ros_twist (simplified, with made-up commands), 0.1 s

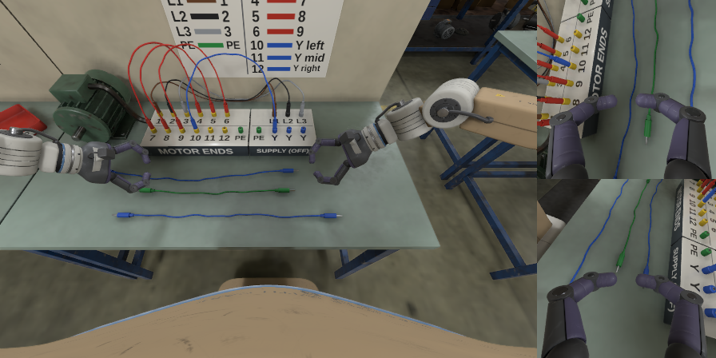R 418 -113 100, -6 75 -65, 95 24 19, 23, tips 0 -20 130, 0 19 131. L 418 310 101, 38 -57 -73, -92 -12 -38, 22, tips 0 20 130, 0 -19 130. Base. Head 0 57. Camera 91 1 562, 54 0 -84, 0 -100 0

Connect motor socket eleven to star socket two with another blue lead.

right_twist: {linear: {x: -0.155, y: -0.059, z: -0.048}, angular: {x: -0.99, y: -0.03, z: -0.10}}
right_gripper: {position: 0.023}
right_thumb: {thumb_x: 0.000, thumb_y: 0.000, thumb_z: 0.000}
right_index: {index_x: 0.000, index_y: 0.000, index_z: 0.000}
left_twist: {linear: {x: -0.152, y: 0.105, z: -0.045}, angular: {x: 0.69, y: 0.60, z: -0.09}}
left_gripper: {position: 0.023}
left_thumb: {thumb_x: 0.000, thumb_y: 0.000, thumb_z: 0.000}
left_index: {index_x: 0.000, index_y: 0.000, index_z: 0.000}
cmd_vel: {linear: {x: 0.000, y: 0.000}, angular: {z: 0.00}}
head: {pan: 0.00, tilt: 0.00}
